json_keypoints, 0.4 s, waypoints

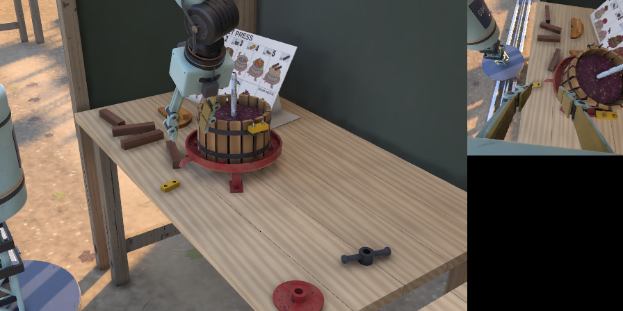R 494 -420 959, 4 44 -90, 100 -5 2, 74. Camera -70 -1513 1531, 47 74 -47, 84 -54 0
{"arm": {"points": [488.9, -472.7, 1066.5, 446.8, -417.8, 957.7, 540.9, -422.8, 959.6]}}

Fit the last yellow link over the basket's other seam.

{"arm": {"points": [449.8, -444.6, 926.3, 408.4, -380.6, 822.3, 502.3, -389.3, 822.4]}}
